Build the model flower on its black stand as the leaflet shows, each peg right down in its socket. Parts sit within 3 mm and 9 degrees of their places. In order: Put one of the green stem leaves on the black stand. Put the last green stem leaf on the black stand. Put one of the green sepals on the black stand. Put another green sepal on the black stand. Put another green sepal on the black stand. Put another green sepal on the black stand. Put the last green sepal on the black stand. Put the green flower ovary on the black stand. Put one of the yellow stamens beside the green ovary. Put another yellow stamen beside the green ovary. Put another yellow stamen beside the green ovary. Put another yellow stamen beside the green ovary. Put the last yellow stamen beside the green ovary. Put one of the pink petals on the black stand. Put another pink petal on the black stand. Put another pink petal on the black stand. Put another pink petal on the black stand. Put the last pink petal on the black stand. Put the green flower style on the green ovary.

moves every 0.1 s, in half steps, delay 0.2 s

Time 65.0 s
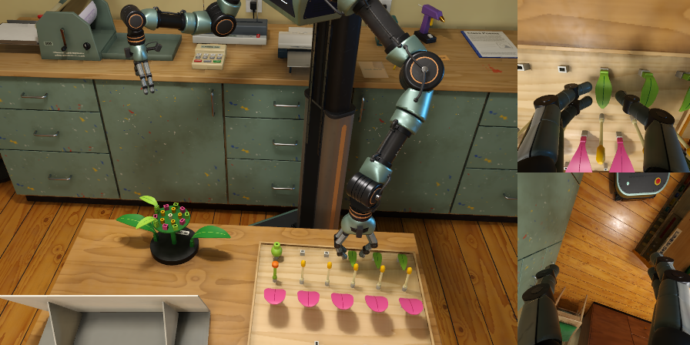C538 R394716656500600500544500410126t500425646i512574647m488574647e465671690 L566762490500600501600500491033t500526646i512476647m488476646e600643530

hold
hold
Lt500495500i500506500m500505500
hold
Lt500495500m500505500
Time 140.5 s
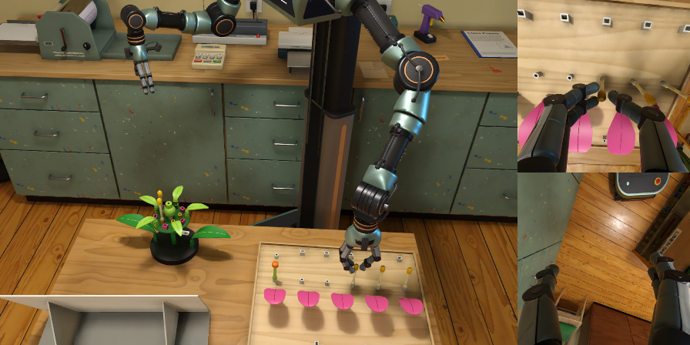C538 R394716656500600500544500410126t500425646i512574647m488574647e465671690 L565753471500600500600500494011t500514646i512486647m488486647e594640522

Lt500495500i500506500m500506500
Lt500499499i500501499m500502499
Lt500496498i500503498m500503498
hold
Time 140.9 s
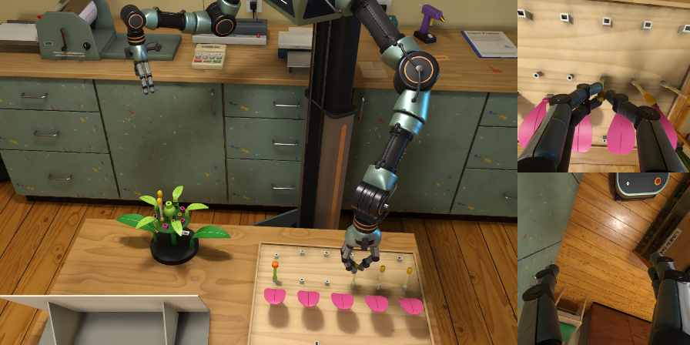C538 R394716656500600500544500410126t500425646i512574647m488574647e465671690 L565753471500600500600500494003t500511646i512491647m488492648e594640522

Lt500495498i500504498m500504498
Li500504499m500504499
hold
hold
L501480501
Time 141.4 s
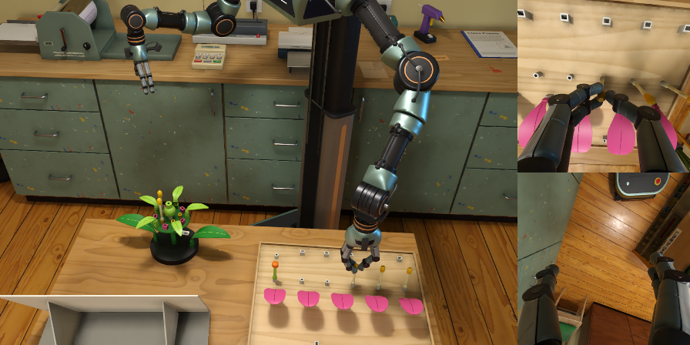C538 R394716656500600500544500410126t500425646i512574647m488574647e465671690 L565753471500600500600500494002t500510645i512491646m488492647e594640522

L500464503
L489462506501504499500
L470470513503510500500
L438470521506524500500
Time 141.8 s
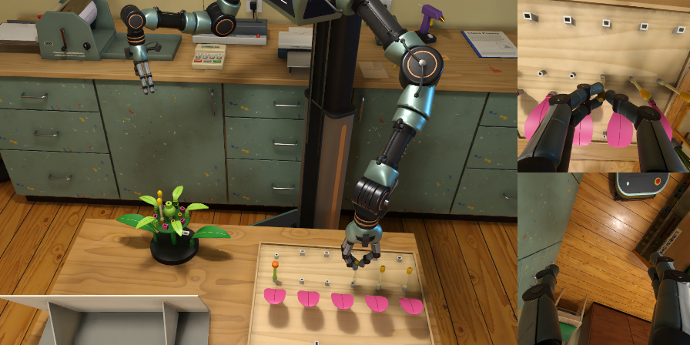C538 R394716656500600500544500410126t500425646i512574647m488574647e465671690 L565749471500600500600500493002t500510645i512491647m488492647e595635520

L410468530507534498500
L387464533507542498500
L379462536506546497500
L377460537504546499500
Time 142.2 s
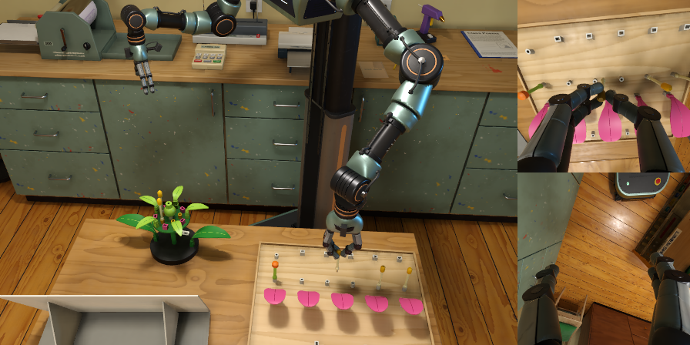C538 R394716656500600500544500410126t500425646i512574647m488574647e465671690 L547742476502600504595500470002t500510645i512491647m488492647e592635517

L378460540503546500500
L380462543503546503500
L378462546501546504500
L376460544503546506500
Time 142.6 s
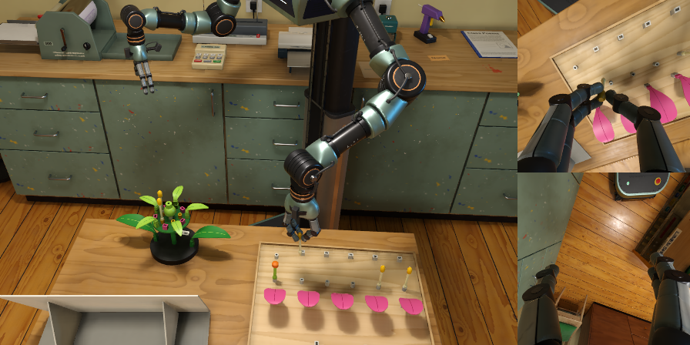C538 R394716656500600500544500410126t500425646i512574647m488574647e465671690 L524735483504600506583500444002t500510645i512491647m488492647e585644519

L378458543503548506500
L382456541501548504500
L382452544501548504500
L388448547501544504500
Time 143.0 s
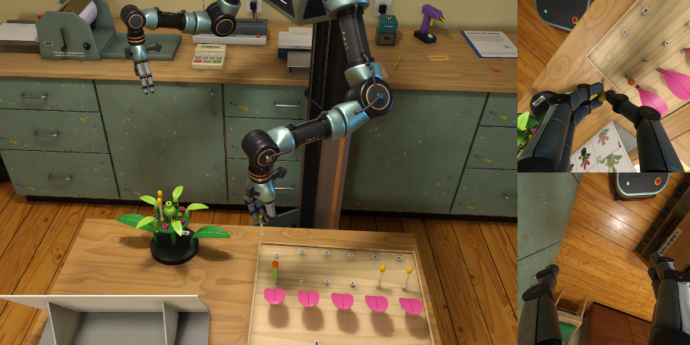C538 R394716656500600500544500410126t500425646i512574647m488574647e465671690 L495725493502600507555504416002t500510645i512491647m488492647e563662528

L389448548503544503500
L385452550501546501500
L383462548500546503500
L378476548499546504500
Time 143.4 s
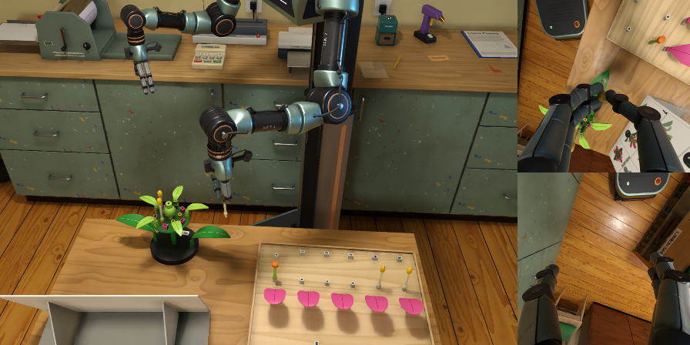C538 R394716656500600500544500410126t500425646i512574647m488574647e465671690 L473716501502600508528507404002t500510645i512491647m488492647e545667534

L380492546496548504500
L395512542494544506500
L411526537493538504500
L451534522494524503500
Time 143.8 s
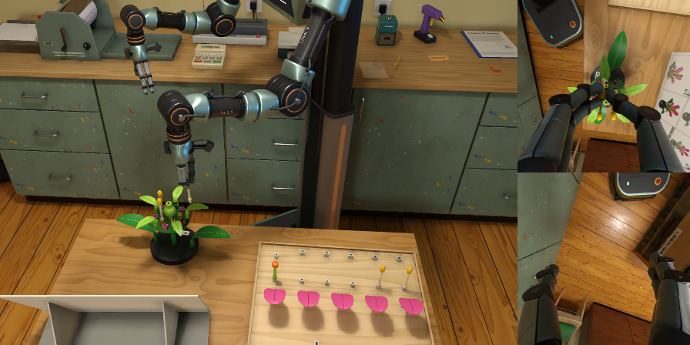C538 R394716656500600500544500410126t500425646i512574647m488574647e465671690 L448713510502600506494506400002t500510645i512491647m488492647e519666544

L482532510
L501522501
L504508499500500503500
L504500499
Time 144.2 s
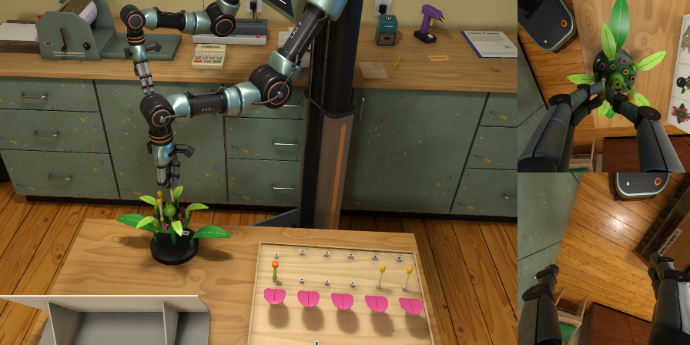C538 R394716656500600500544500410126t500425646i512574647m488574647e465671690 L438720515502600502480503402002t500510645i512491647m488492647e508663550

hold
hold
hold
L504498499
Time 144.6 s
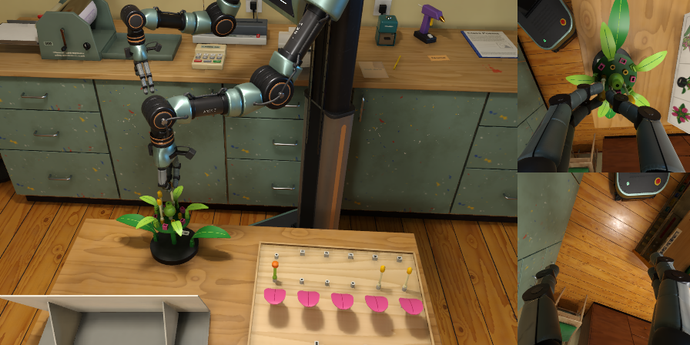C538 R394716656500600500544500410126t500425646i512574647m488574647e465671690 L438720514501600503480503402002t500510645i512491647m488492647e508663550

hold
L504498499
hold
hold
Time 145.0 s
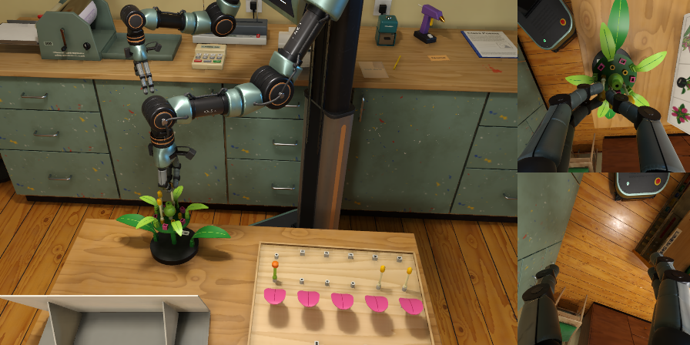C538 R394716656500600500544500410126t500425646i512574647m488574647e465671690 L438720514501600503480503402002t500510645i512491647m488492647e509663550

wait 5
L503500500501500501500
L503502500
L501504501501500501500
L500506503
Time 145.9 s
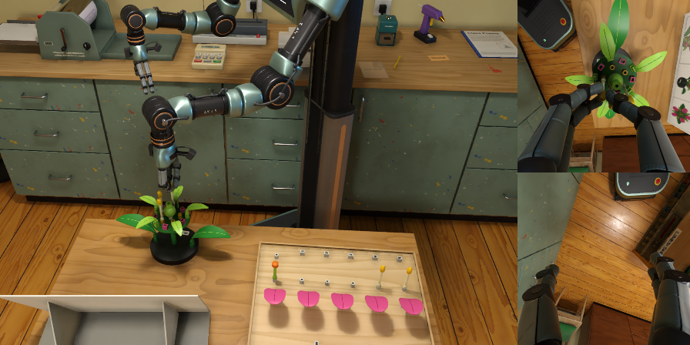C538 R394716656500600500544500410126t500425646i512574647m488574647e465671690 L438721514500600503480503402002t500510645i512491647m488492647e509663549

L500506500
L500506500
L501506501
L504508501
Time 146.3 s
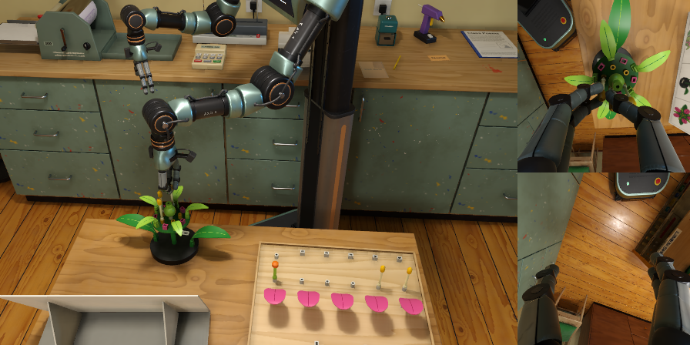C538 R394716656500600500544500410126t500425646i512574647m488574647e465671690 L438722514500600504480504402002t500510645i512491647m488492647e509663549

L504508501
L503508500
L503508500
L503506500
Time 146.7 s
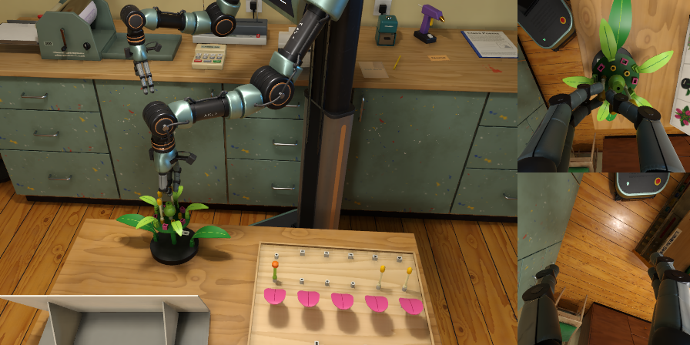C538 R394716656500600500544500410126t500425646i512574647m488574647e465671690 L438724514500600504480504402002t500510645i512491647m488492647e509663549

hold
L503498500
hold
hold
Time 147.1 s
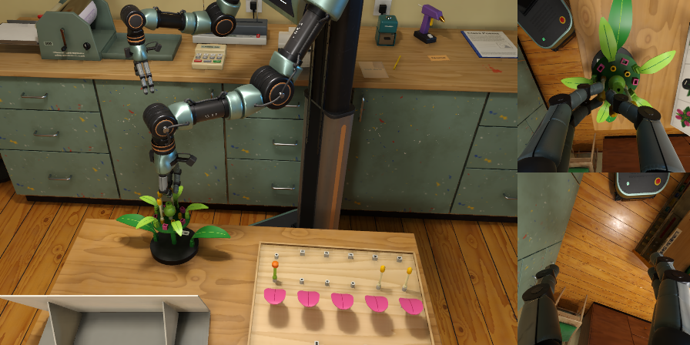C538 R394716656500600500544500410126t500425646i512574647m488574647e465671690 L438725514500600504480504402001t500510645i512491647m488492647e509663549

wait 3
Li500503499
L501498501t500498499i500501499m500501499
Lt500504500i500495500m500495500
Lt500509500i500491500m500491500
Lt500509500i500491500m500490500
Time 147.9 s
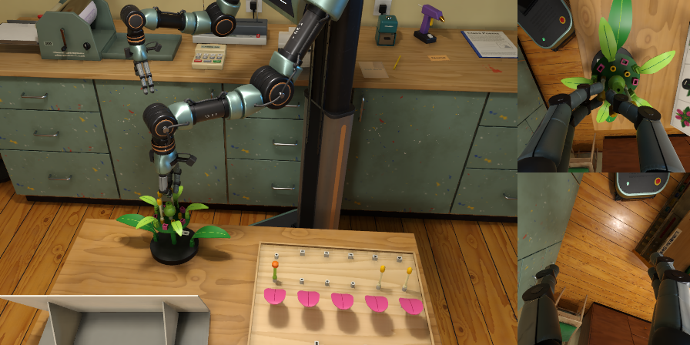C538 R394716656500600500544500410126t500425646i512574647m488574647e465671690 L438725514500600504480504402002t500510645i512491647m488491647e509663549

Li500492500m500491500
Li500495500
Li500499500m500499500
hold
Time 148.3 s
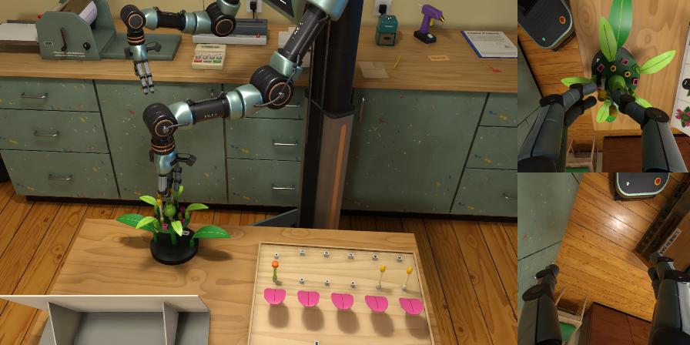C538 R394716656500600500544500410126t500425646i512574647m488574647e465671690 L438725514500600504480504402021t500519645i512481647m488481647e509663549

L503486500
L504472499
L510464496500496500500
L521466493501490499500
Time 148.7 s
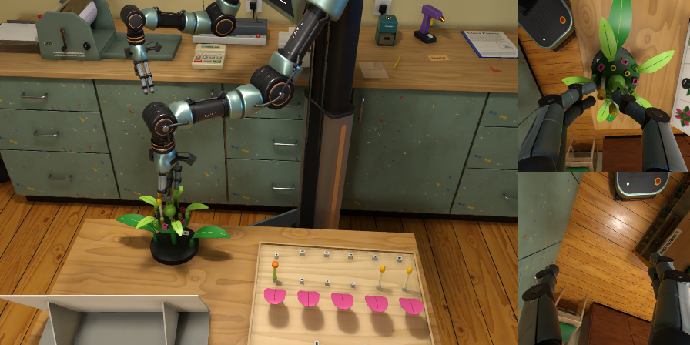C538 R394716656500600500544500410126t500425646i512574647m488574647e465671690 L438723514500600504480503402022t500520645i512481646m488481647e509663549

L548482482504476499500
L577502472506462500500
L606518463506450497500
L620524460506442497500
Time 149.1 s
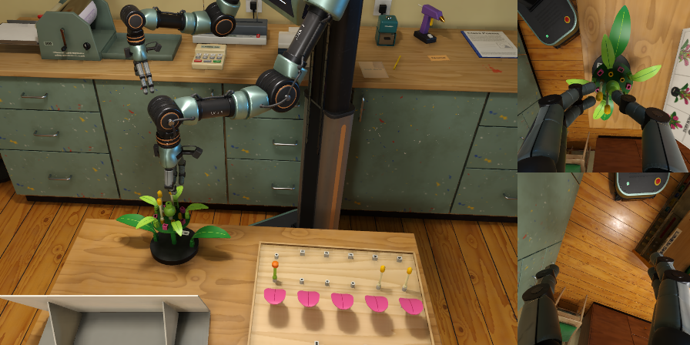C538 R394716656500600500544500410126t500425646i512574647m488574647e465671690 L444719511500600505492505400022t500520645i512481646m488481647e513665547

L625528460504438496500
L625530460503438494500
L624532459503438494500
L624534456501436496500
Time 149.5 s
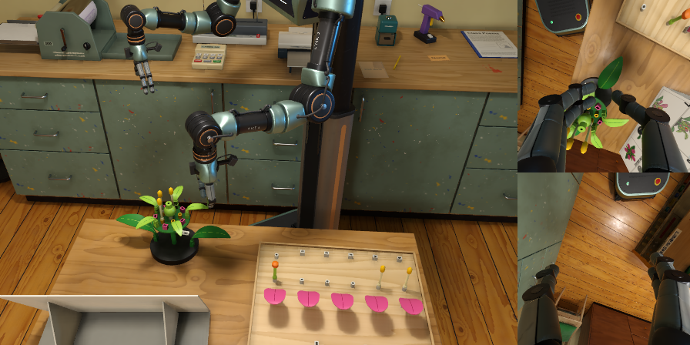C538 R394716656500600500544500410126t500425646i512574647m488574647e465671690 L472725502500600508538508408022t500520645i512481646m488481647e541669538

L621532456501436496500
L625530457500434494500
L624526461500436494500
L624524464501438493500
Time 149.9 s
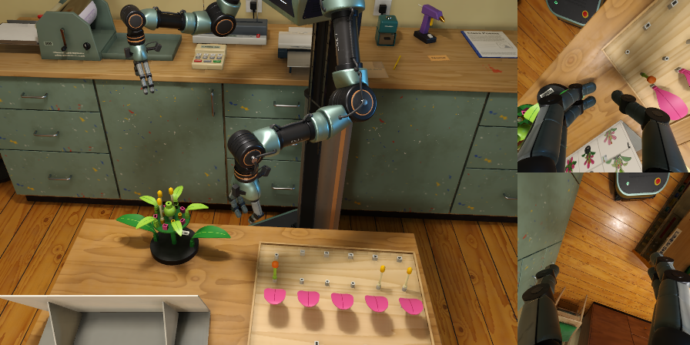C538 R394716656500600500544500410126t500425646i512574647m488574647e465671690 L494731494499600509572506431022t500520645i512481646m488481647e560665531

L624522464501438493500
L623522466500436492500
L623522466498436493500
L625522466497438494500
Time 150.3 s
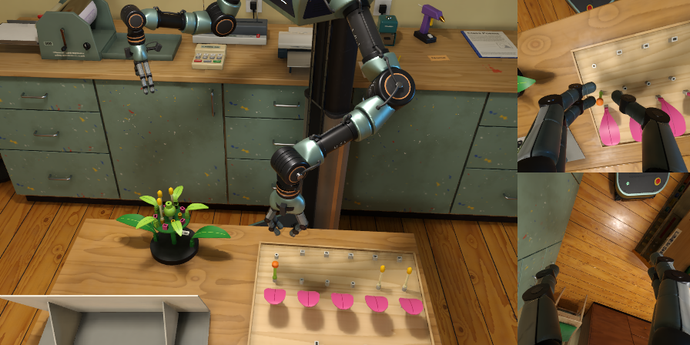C538 R394716656500600500544500410126t500425646i512574647m488574647e465671690 L524737485501600509597501476022t500520645i512481646m488481647e584648521

L627520464497438494500
L627518467497436494500
L627516470496436496500
L628516471493438496500
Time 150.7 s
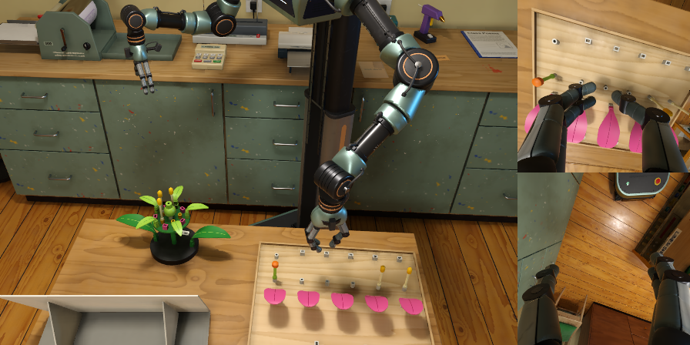C538 R394716656500600500544500410126t500425646i512574647m488574647e465671690 L550742478501600508597497522022t500520645i512481646m488481647e593633517

L621512473491442497500
L611510477492446500500
L583506483492460500500
L554504491494476500500
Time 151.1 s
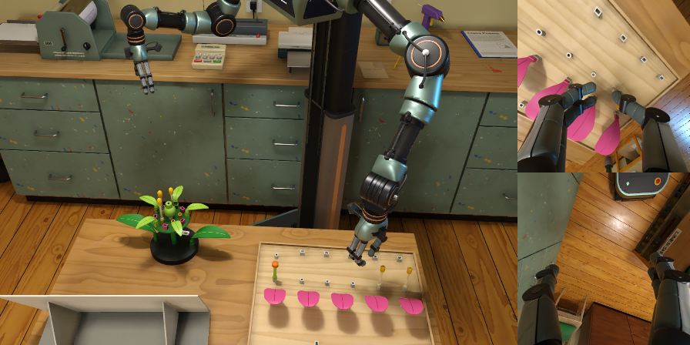C538 R394716656500600500544500410126t500425646i512574647m488574647e465671690 L573745472501600504582498557022t500520645i512481646m488481647e597627516

L525502497497488500500
L508500500
hold
hold
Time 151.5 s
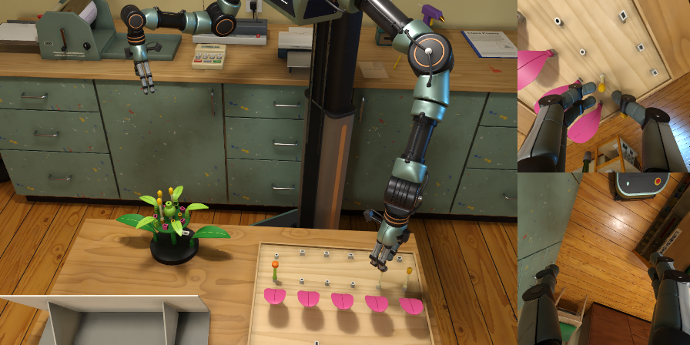C538 R394716656500600500544500410126t500425646i512574647m488574647e465671689 L583746470500600500571500570022t500520645i512481646m488481647e599626517

hold
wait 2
L500496506
hold
L500498503
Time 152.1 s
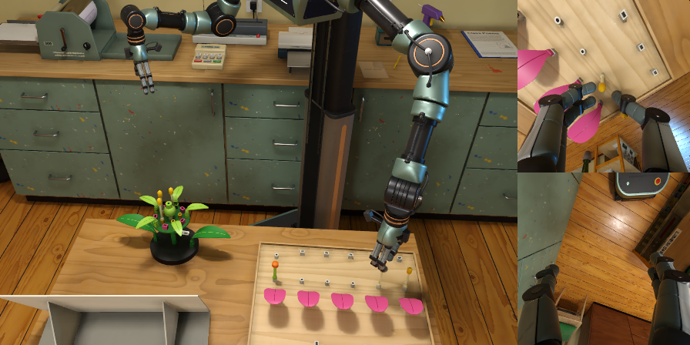C538 R394716656500600500544500410126t500425646i512574647m488574647e465671690 L583747470500600500571500570022t500520645i512481646m488481647e599626517

hold
hold
L501508501
L501518501
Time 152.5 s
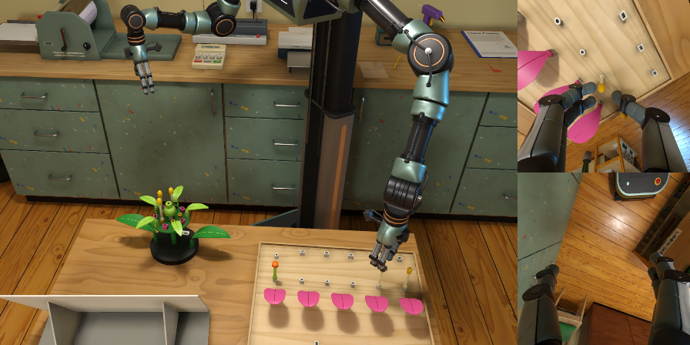C538 R394716656500600500544500410126t500425646i512574647m488574647e465671690 L582746470500600500571500570022t500520645i512481646m488481647e599626517

L503524503
L501524501
L500518503
L500510503
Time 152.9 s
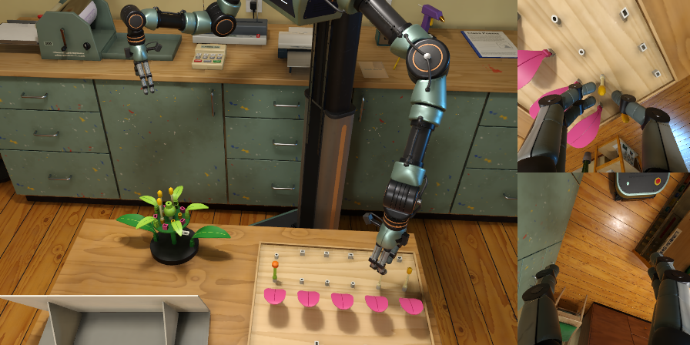C538 R394716656500600500544500410126t500425646i512574647m488574647e465671690 L583751470500600500571500570022t500520645i512481646m488481647e598633521

hold
hold
L501498501
hold
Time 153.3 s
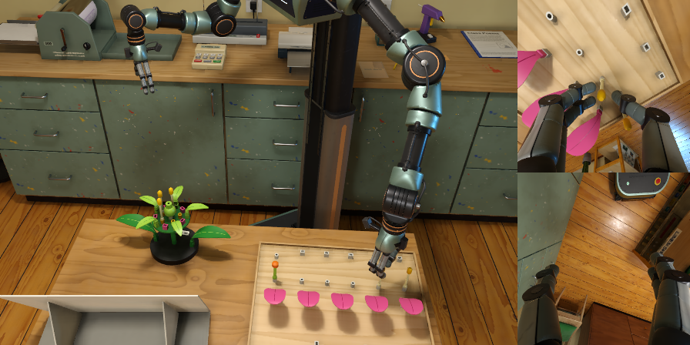C538 R394716656500600500544500410126t500425646i512574647m488574647e465671690 L582753470500600500571500570022t500520645i512481646m488481647e597636521

hold
Lt500496500i500504500m500505500
Lt500495500i500505500
Li500505500m500505500
Lt500495500i500505500m500506500
Lt500495500i500505500m500505500
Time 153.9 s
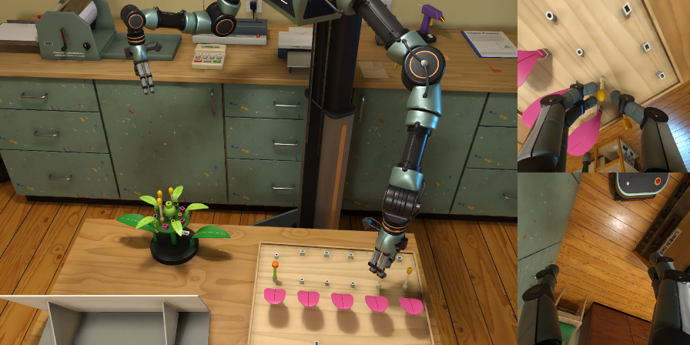C538 R394716656500600500544500410126t500425646i512574647m488574647e465671690 L582753470500600500571500570014t500516645i512485647m488485647e597636522

Lt500495500i500505500m500506500
Lt500495500i500505500m500506500
Lt500501500i500502500m500506500
Lt500497499i500502499m500502499
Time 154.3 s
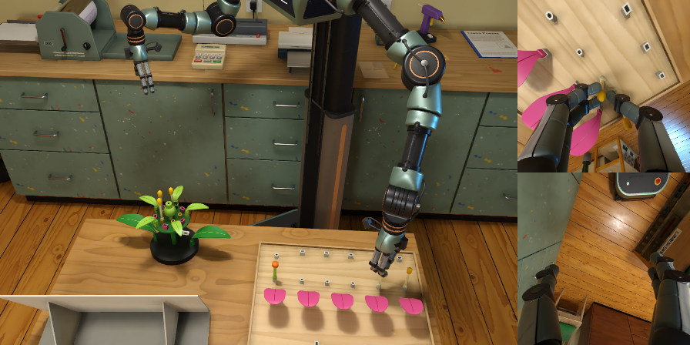C538 R394716656500600500544500410126t500425646i512574647m488574647e465671690 L583753470500600500571500570005t500511645i512489647m488490647e597636522

Lt500496498i500503498m500501498
Lt500494498i500504499m500501499
Lm500502499
hold
